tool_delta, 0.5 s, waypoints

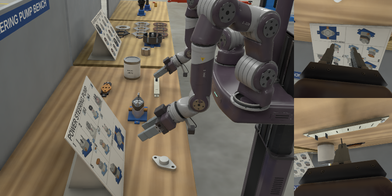R 69 661 1534, -77 64 5, -5 1 -100, 1. L 6 579 861, -74 65 15, -20 0 -98, 52. Base. Camera 729, 1 46 89, 100 -2 0

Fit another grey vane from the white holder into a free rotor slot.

R437590471514500512499 L500501500500500500500 B500500500
